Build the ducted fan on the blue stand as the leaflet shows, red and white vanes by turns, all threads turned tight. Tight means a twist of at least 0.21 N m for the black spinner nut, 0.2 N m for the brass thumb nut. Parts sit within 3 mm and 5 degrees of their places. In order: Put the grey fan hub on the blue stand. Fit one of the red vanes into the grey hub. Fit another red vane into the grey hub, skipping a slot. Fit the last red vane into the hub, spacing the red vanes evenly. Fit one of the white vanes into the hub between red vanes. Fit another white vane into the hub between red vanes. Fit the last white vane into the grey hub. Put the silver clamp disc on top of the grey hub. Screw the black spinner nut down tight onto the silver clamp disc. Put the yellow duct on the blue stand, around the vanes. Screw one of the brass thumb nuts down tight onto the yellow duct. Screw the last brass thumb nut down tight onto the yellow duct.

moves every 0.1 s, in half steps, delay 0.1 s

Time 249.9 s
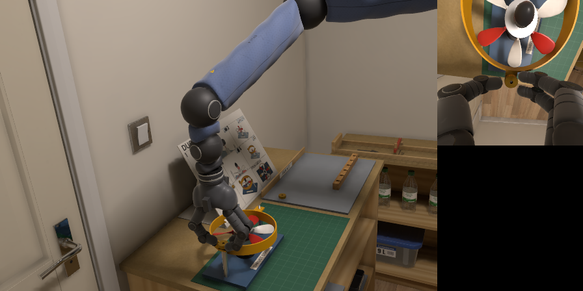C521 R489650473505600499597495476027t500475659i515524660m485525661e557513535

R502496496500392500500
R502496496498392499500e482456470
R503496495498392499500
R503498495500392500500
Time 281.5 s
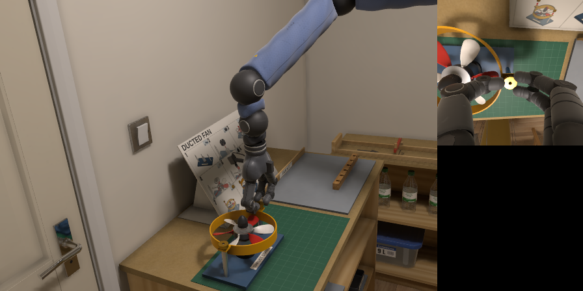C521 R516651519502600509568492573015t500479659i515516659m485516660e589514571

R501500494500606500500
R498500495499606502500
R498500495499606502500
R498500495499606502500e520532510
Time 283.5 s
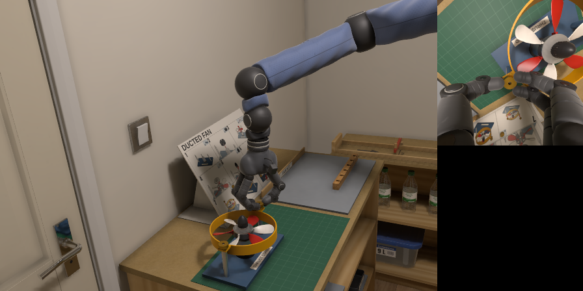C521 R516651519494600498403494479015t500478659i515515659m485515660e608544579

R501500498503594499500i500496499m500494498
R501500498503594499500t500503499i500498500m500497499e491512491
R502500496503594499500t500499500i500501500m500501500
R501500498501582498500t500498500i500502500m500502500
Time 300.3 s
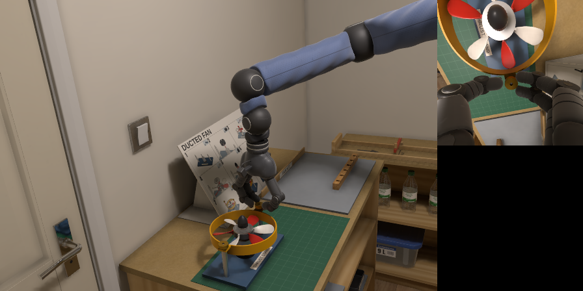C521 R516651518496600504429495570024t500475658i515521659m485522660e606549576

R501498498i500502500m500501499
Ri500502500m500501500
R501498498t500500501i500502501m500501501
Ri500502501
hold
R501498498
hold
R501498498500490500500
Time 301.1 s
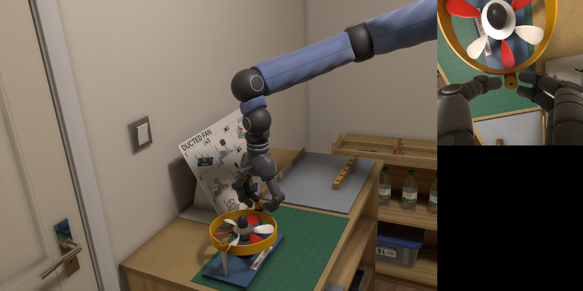C521 R516651519496600504429495570027t500475659i515524660m485524660e606549576

R503496499500458500500
R503494499500424500500
R503494499500408500500e506482510
R501494498500406500500
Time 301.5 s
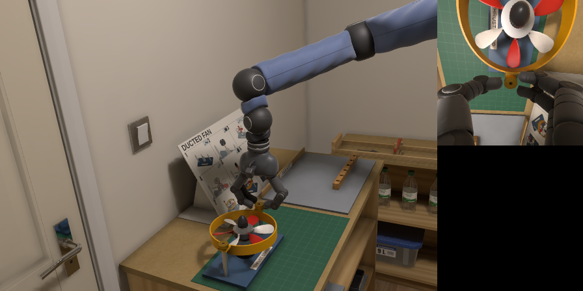C521 R517651519495600502405495530027t500475659i515524660m485524660e607547577

R501494498500406500500
R501496498500408500500
R502496501500406500500e501480507
R500496500500406500500
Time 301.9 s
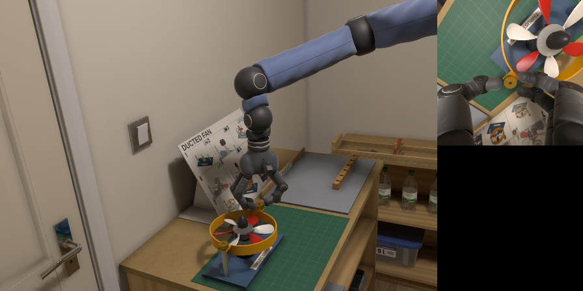C521 R517650519495600499407495463027t500475659i515524660m485524660e608543579

R499496497498406499500
R499498497498406499500
R499496497500404500500e488478498
R501496498500402500500
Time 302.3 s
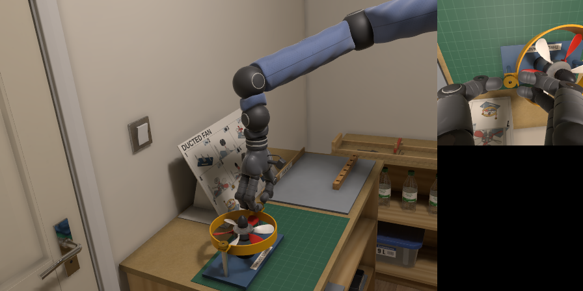C521 R516650519497600495453495412027t500475659i515524660m485524660e606539579

R501496498500402500500
R498498499500404500500
R499496497500402500500e477474492
R499496497501400498500
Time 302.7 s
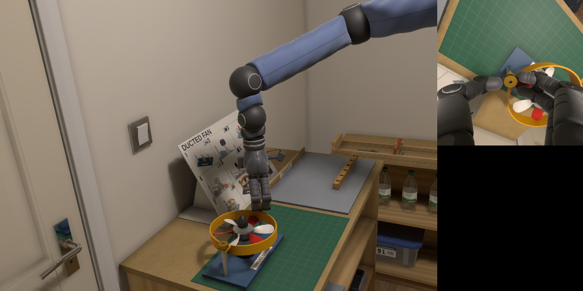C521 R516650519500600495514495401027t500475659i515524660m485524660e604535578

R499496497501400498500
R498496495500398500500
R500498496500398500500e477474488
R502496496500398500500
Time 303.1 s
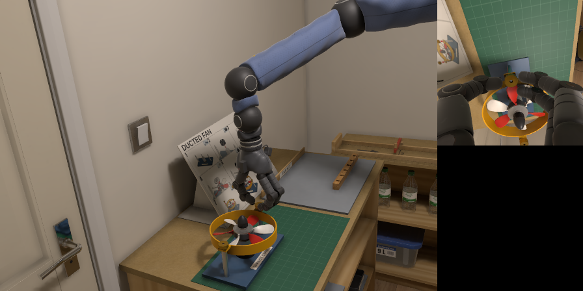C521 R516650519504600497583495444027t500475659i515524660m485524660e597528576

R500496496500398500500
R501498494500398500500
R500496496500398500500e479470489
R503496495501398498500
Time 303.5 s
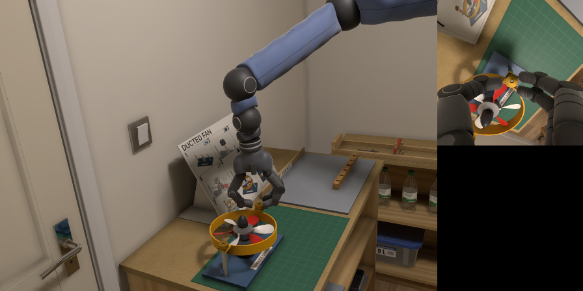C521 R516650519505600501600495507027t500475659i515524660m485524660e594524574

R500496496500398500500
R503498495500398500500
R504496497500398500500e491470495
R505496496500398500500
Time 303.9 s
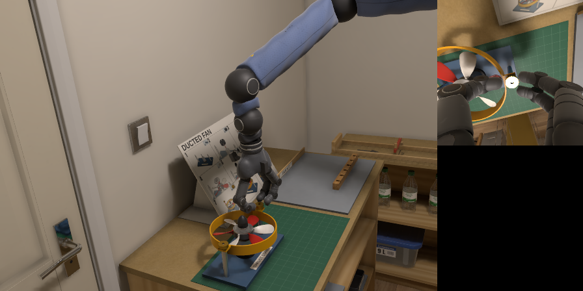C521 R516650519503600505561495579027t500475659i515524660m485524660e590515572

R502496496500398500500
R504500497499398497500
R502498496499398497500t500505500i500495500m500495500
R504500497500398500500e496468498
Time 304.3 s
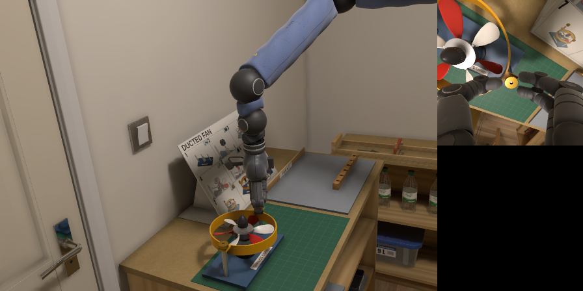C521 R516650519500600506499494600026t500475659i515524660m485524660e589510572

R504500497500404500500t500505500i500495500m500495500
R504498497500436500500t500503500i500495500m500495500
R503498499500474500500t500499500i500499500m500499500
R501498498t500501498i500499499m500497498
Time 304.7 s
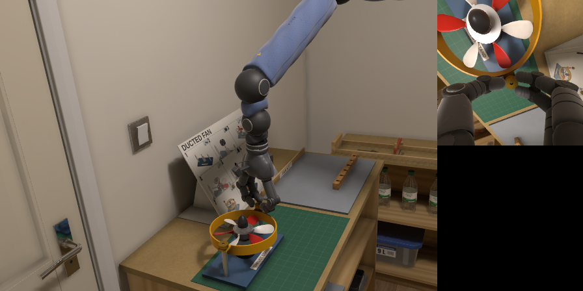C521 R516651519497600505445494584016t500479659i515517660m485519660e588504571

Rt500503497i500498498
hold
Rt500504498i500497499m500496498
Rt500504499
R500494496
Rm500495498
R500496496
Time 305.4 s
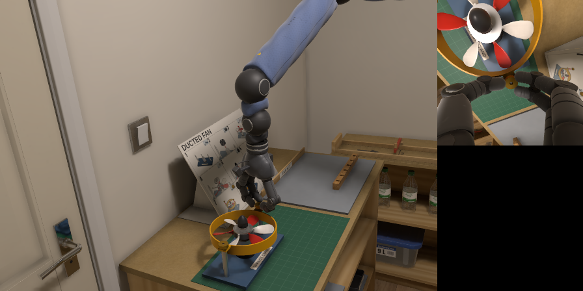C521 R516651519497600505446494584015t500481658i515517659m485519660e588504571

Ri500496499m500494498
Rt500505498
R500496496500518500500i500495498m500493497
R500496496500558500500
R500498496500590500500
R500498496500602500500i500496498
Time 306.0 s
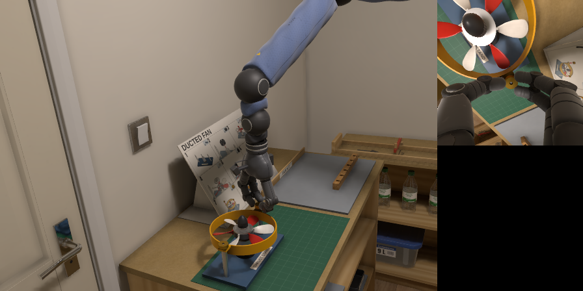C521 R516651519499600505470495595014t500481658i515516660m485519661e589508571

R500498496502604501500
R500498496502602501500e502534501
R500498496502602501500
R500498496500604500500
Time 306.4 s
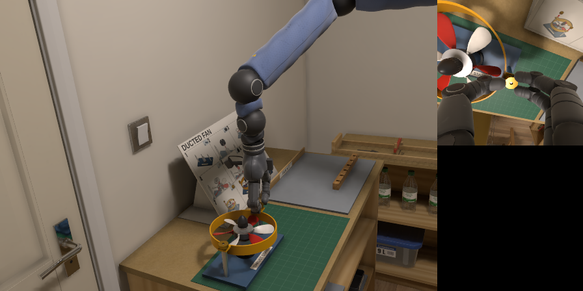C521 R516651519502600505543494590014t500481658i515517660m485519660e590515572

R500498496500604500500
R500498496502604501500m500492496e508532502
R501498494502602501500
R501498494502602501500
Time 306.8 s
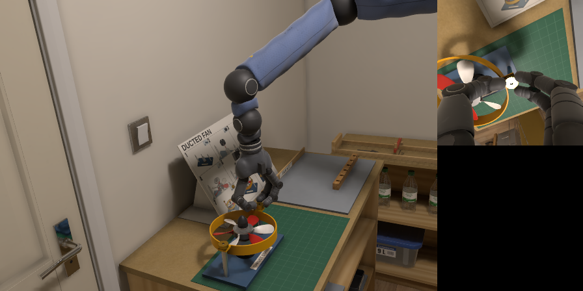C521 R516651519505600502590494544014t500481658i515517660m485519661e592520573

R501498494502602501500i500495497
R501498494502604501500e520528510
R501498494499604502500
R501498494499602502500m500492496
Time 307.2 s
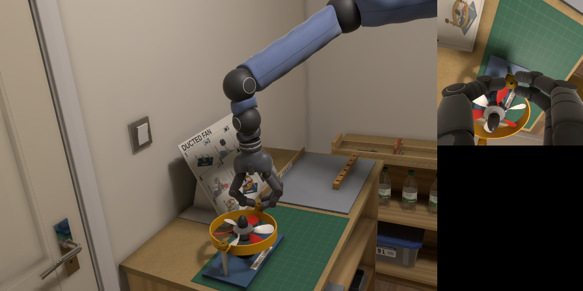C521 R516651520505600499592495462014t500481658i515517660m485518660e597527576

R501498494502602501500
R501498494502604501500
R499498493500604500500e518528505
R499498493500602500500
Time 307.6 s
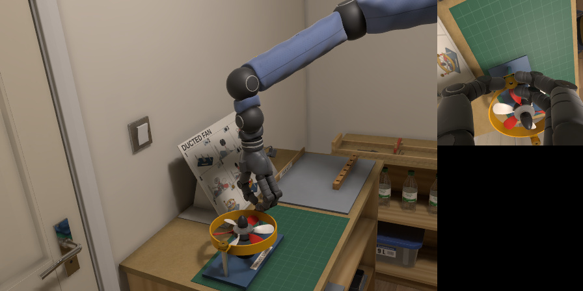C521 R516651520502600496541495409014t500480658i515516660m485518660e602533578

R499498493500598500500
R499498493502598501500
R500498496502600501500e514524503
R500498496500598500500
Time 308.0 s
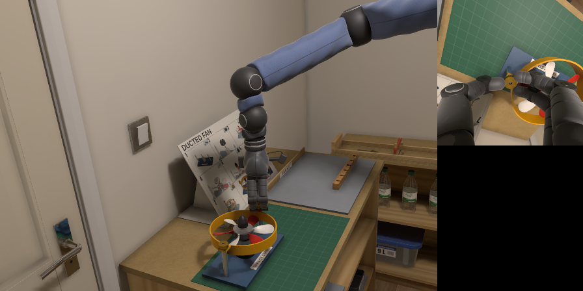C521 R517651519499600496471495405014t500479658i515516659m485517660e606539579

R500498496500596500500
R501498494500596500500
R501498494502596501500e507518499
R501498494502594501500
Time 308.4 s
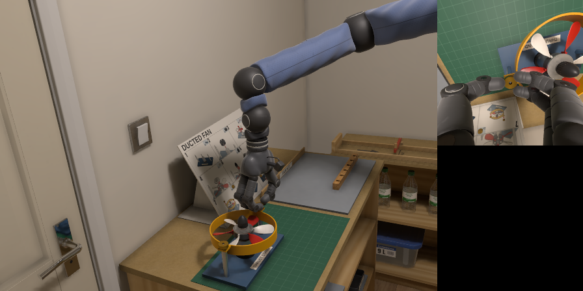C521 R517651519496600497421495439014t500479658i515516659m485517660e607542579

R501498494502594501500
R501498494500594500500
R501498494500594500500i500498499m500494497e498514495
R501498494502594501500t500503499i500499499m500497498
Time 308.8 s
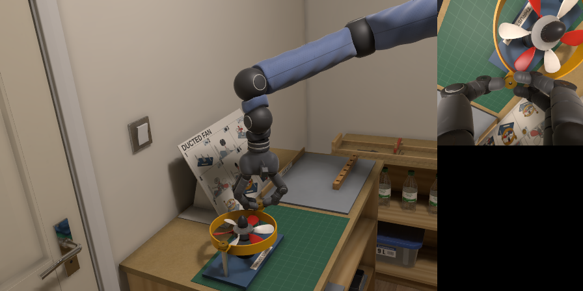C521 R516651519495600501401495512014t500480658i515516659m485517660e607546577

R501498494502596501500t500499500i500501500m500501500
R501498494502584501500t500498500i500502500m500502500
R501498494500548500500t500496500i500503500m500503500
R502498496500516500500t500495500i500504500m500503500
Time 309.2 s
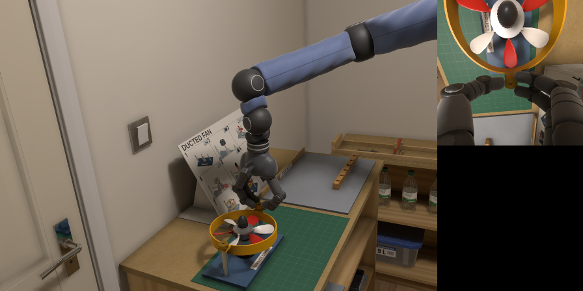C521 R516651518496600504427495568018t500478658i515517659m485520660e606549575

Rt500497500i500506500m500504499
hold
R502498496500492500500i500504501m500502500
R502496496500460500500
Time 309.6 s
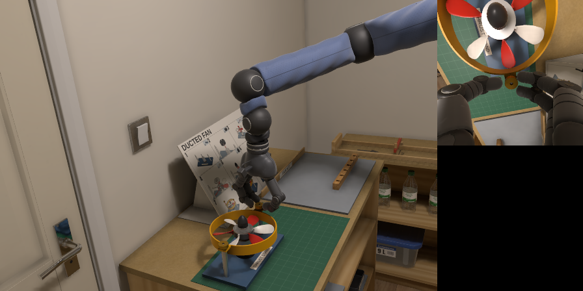C521 R517651518496600504429495570026t500475658i515523659m485524660e606549576

R501494498500426500500e504484509
R502492501499410497500
R500492500499406497500
R503494499499406497500
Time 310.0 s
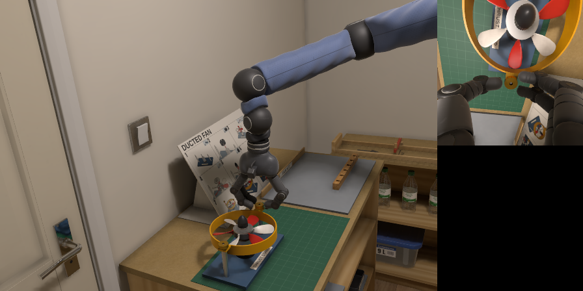C521 R516650519496600501403496524027t500474658i515524660m485524660e607546577

R503496499499404497500e500484504
R500496500501404498500
R498496499501402498500
R501498498501402498500e492476503
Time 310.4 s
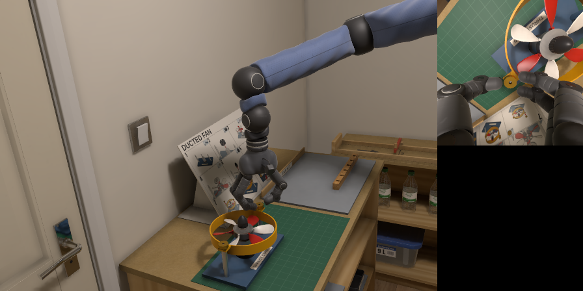C521 R516650519497600499407497463027t500474658i515524660m485524660e606543578

R500496500501402498500
R498494499501402498500
R499496497501402498500
R499496497501402498500
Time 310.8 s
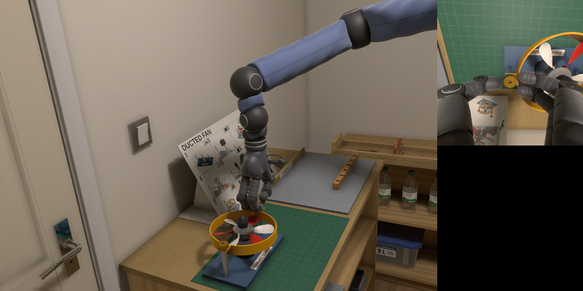C521 R516650519499600499455499411027t500474658i515524660m485524660e604538578

R500498496501402498500e488476498
R500498496502402501500
R499496497502400501500
R502498496502398501500
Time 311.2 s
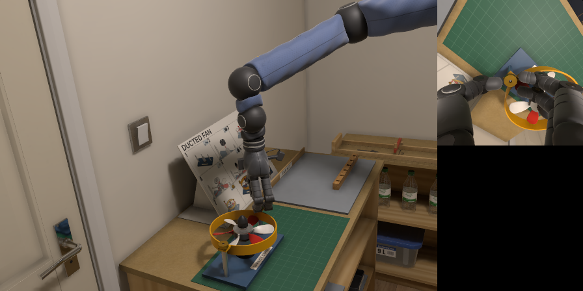C521 R516650519500600500525500403027t500474658i515524660m485524660e601533577

R497496496500398500500e488478496
R500496496500398500500
R500496496502400501500
R500498496501402503500e495474502
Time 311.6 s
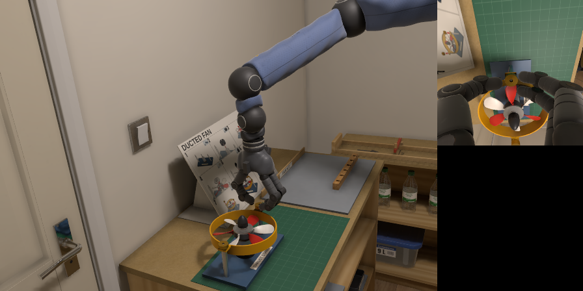C521 R516650519500600500589500454027t500474658i515524660m485524660e599528577

R502498496499402502500
R502496496499402502500
R503496495499402502500
R502496496499402502500
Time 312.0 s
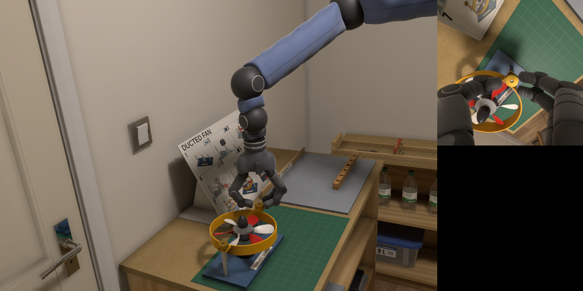C521 R516650519498600500597502525027t500474658i515524660m485524660e598522577

R502496496499402502500e491476495
R503498495500402500500
R500496496497402501500
R503498495497402501500
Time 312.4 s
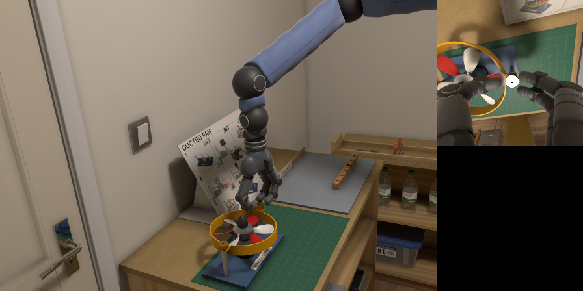C521 R516650518498600498556503583027t500474658i515524660m485524660e596516576

R504496497497404501500e486472493
R504498497498404499500t500504500i500497500m500498500
R504498497498416499500t500506500i500495500m500495500
R503498499498432499500i500495500
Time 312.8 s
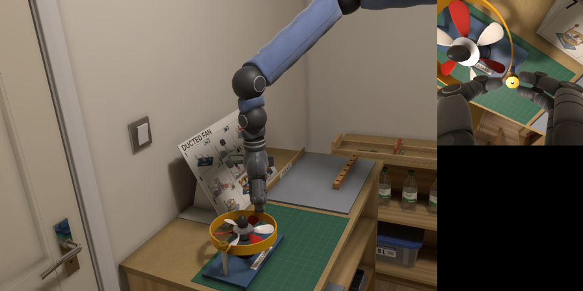C521 R516650518501600496489504599024t500477658i515523660m485523660e593510575

R501498498498440499500t500503500i500495500m500495500
R502498496500444500500t500502500i500495500m500499500e477468484
R500498496500460500500t500502500i500500499m500501500e474462480
Rt500499500i500500499
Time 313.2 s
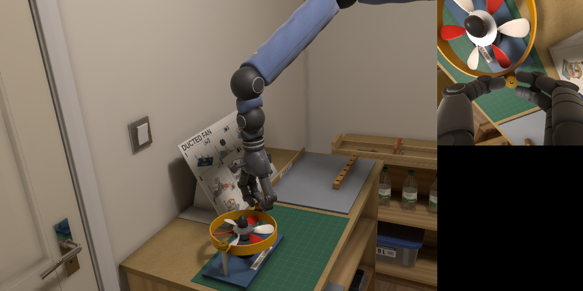C521 R517651519502600496449505586016t500481658i515519661m485519660e589504572

Rt500502498i500496498m500496499
R502498496500500500500t500507495i500491496m500491496
Rt500513493i500487494m500487494
R502498496500502500500m500487494
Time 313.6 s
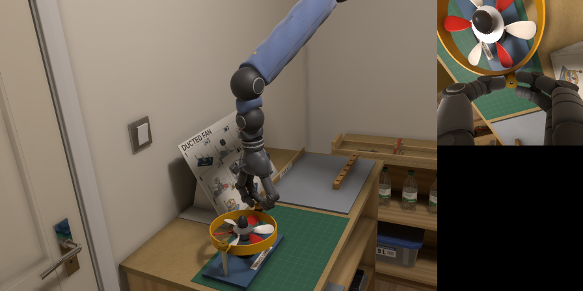C521 R517651518503600496445505583015t500481657i515518660m485520660e589503571

R500498496500532500500i500487494
R500498496500572500500
R500498496502598501500
R500498496502604501500m500486493e525536517
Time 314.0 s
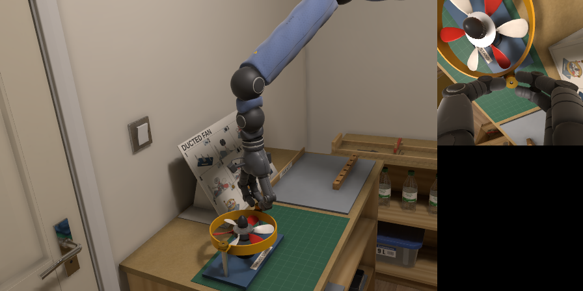C521 R516650518502600495475505597015t500482658i515518660m485520660e592508574

R498500495500604500500
R498500495500604500500
R500500496502602501500
R500500496502602501500e515534510
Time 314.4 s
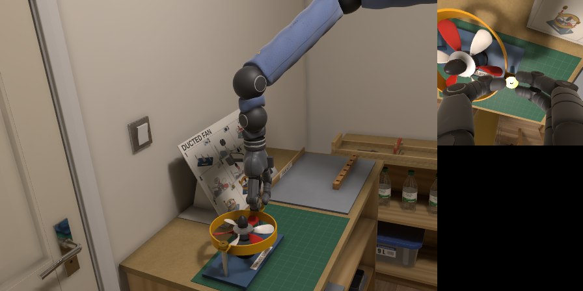C521 R516650519498600496548505588015t500482658i515518661m485520660e597514577

R500500496500602500500
R501498494499600502500
R501500494502600501500
R501500494502602501500e502530496
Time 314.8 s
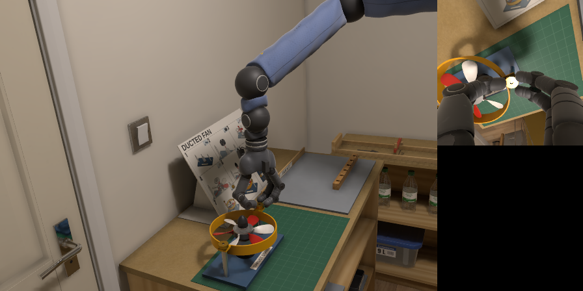C521 R516650519495600498591505542015t500482658i515518661m485520660e599519578

R501498494500602500500
R501500494499594502500
R501500494502584501500
R501500494500578500500e495522493
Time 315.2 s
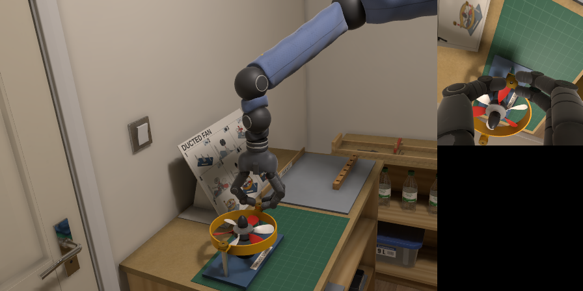C521 R516650520495600502594505466015t500482658i515518661m485520660e600526578

R499500493500576500500
R499500493500576500500e487498491
R499498493502576501500e486488493
R499498493502576501500
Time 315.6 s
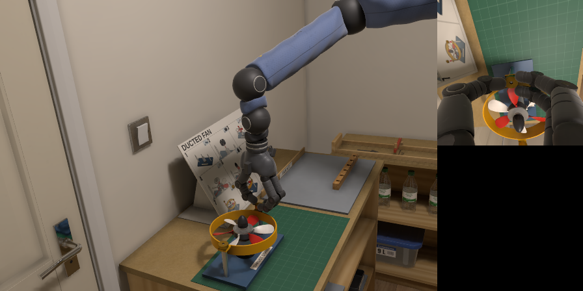C521 R516650520497600504567505426015t500481658i515518661m485519660e599526577

R498498495500576500500e488490494
R498498495499578502500e486482493
R498498495502578501500
R498498495502578501500e496508495
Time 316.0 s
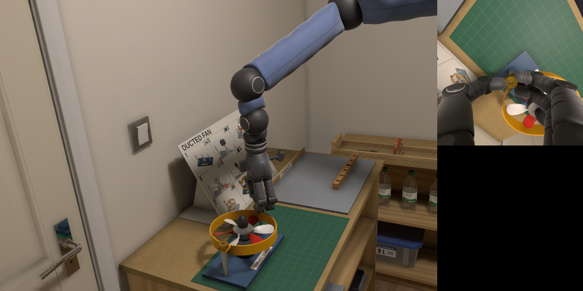C521 R516650520499600505513505401015t500481658i515517661m485519660e595524575

R500500496500576500500e491490495
R500500496500556500500i500488493m500489494
hold
hold
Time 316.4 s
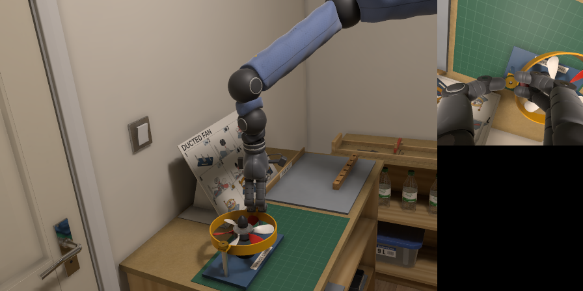C521 R517650519502600505470506405014t500481658i515516660m485518660e594522574

R497500496499504502500t500512493i500490494m500489495
Rt500506498i500496498m500495498
Rt500499500i500501500m500501500
Rt500498500i500502500m500502500
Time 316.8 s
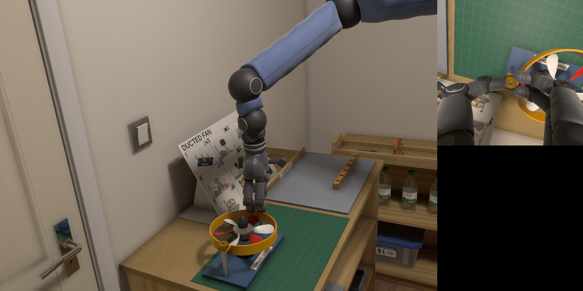C521 R517650519502600505469505405014t500481658i515516660m485518660e594522574

Rt500497500i500504500m500504500
Rt500496500i500505500m500505500
Rt500495501i500507500
Rt500495501i500505500
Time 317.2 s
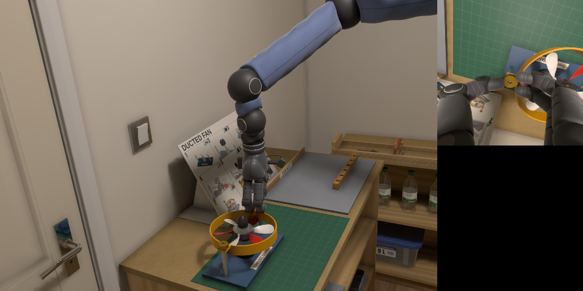C521 R516651519502600505469505405022t500477658i515520660m485522660e594523574

Rt500498500
hold
Rt500501500
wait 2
R505496498t500505500i500495500m500495500
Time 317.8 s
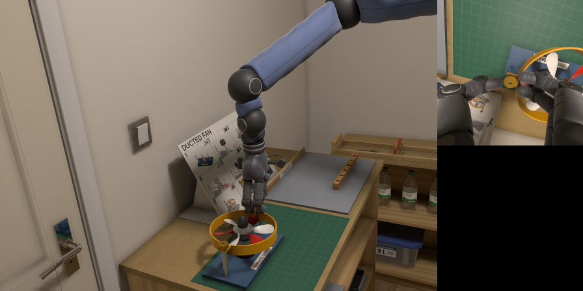C521 R516651519501600505468505405027t500474659i515524660m485524660e594523574

R507496499
Rt500504500i500495500m500495500
Rt500503500i500495500m500495500
Rt500503500i500495500m500499500
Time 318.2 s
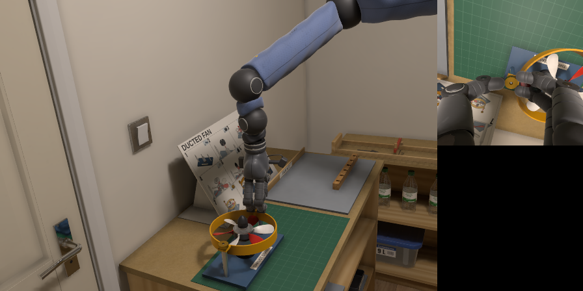C521 R517651519501600505468505405017t500479659i515518660m485519661e595522575

Rt500503500i500495500
R503498499501506498500t500501498i500498498m500496498
R504498497500530500500t500506496i500495496m500492496
R502498496502556501500t500508495i500493495m500489495e494498495
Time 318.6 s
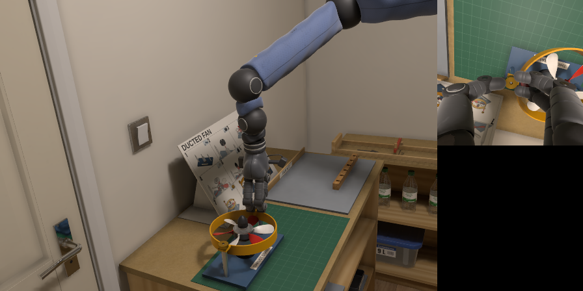C521 R517651519502600505465505407014t500481658i515515660m485519661e595522575

R503498499502570501500t500509495i500493496m500488494e491482495
R501498498502574501500t500510494i500493496m500486493
R501498498500574500500t500512494i500493497m500484492
R500498500500570500500t500512493i500496498m500483491e504506502
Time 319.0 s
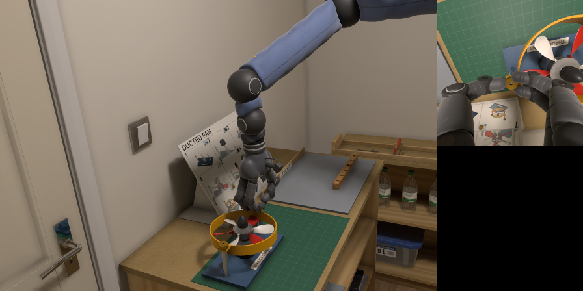C521 R517651519504600503420505440011t500482657i515510657m485521661e594523574

R502498501500544500500t500513493i500496499m500481491
hold
R499498502500504500500t500513493m500479490
hold
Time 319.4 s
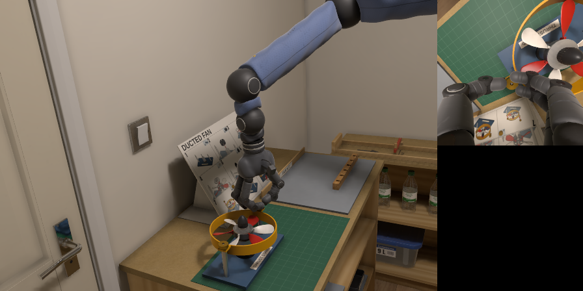C521 R518650519504600502410505456010t500482658i515509658m485521662e594522574

Rt500510495i500498499m500483492
Rt500504499i500499500m500494498
Rt500499500i500501500m500501500
Rt500498500i500503500m500502500
Rt500496500i500504500m500504500
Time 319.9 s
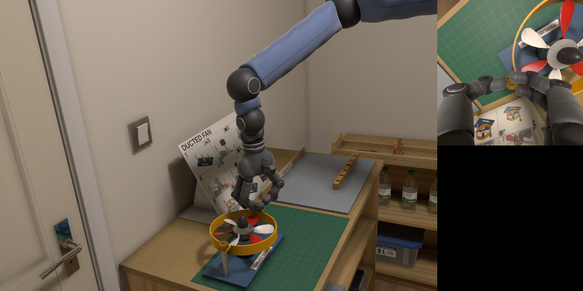C521 R518650519504600502410505457011t500482658i515509658m485522662e594522574

Rt500495500i500506501m500505500
R499496502t500493500i500515502m500507499
Ri500518503m500503498
Rt500496501i500521504m500499499
